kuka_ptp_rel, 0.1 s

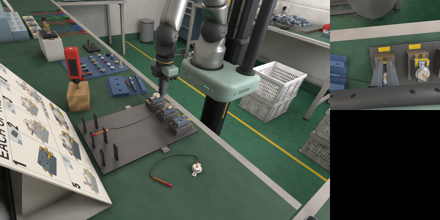R joints -9 17 4 141 -3 22 16, 348 72 71, 0 0 -100, 0 100 0, 6. Torso joints 464. Base. Camera 772 632 503, -50 -63 -60, -82 57 8

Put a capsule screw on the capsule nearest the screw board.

PTP_REL {A1 0.00, A2 0.03, A3 0.00, A4 0.01, A5 0.00, A6 -0.07, A7 0.00}
GRIP(21.2)
